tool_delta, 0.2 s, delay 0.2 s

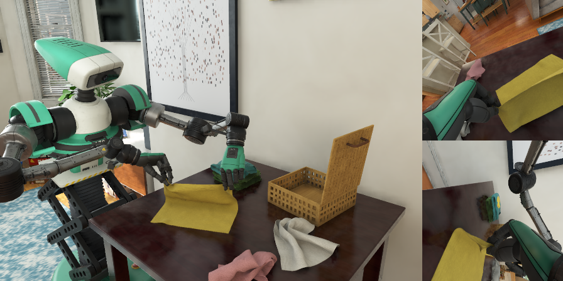R -170 505 1063, 60 74 -30, 55 -10 83, 0, tips 15 42 125, 26 51 126, 6 49 126, -10 43 56, -22 42 51. L 44 496 994, 2 99 10, 25 -11 96, 0, tips 14 -41 125, 24 -49 125, 4 -45 124, -10 -43 56, -22 -42 51. Camera 1352, -1 32 95, 100 3 0

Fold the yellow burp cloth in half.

R504476515504503514500t501520492i496490496m499491495r500500500l500500500 L501473517494499502500t502481492i497510496m501506497r500500500l501501501
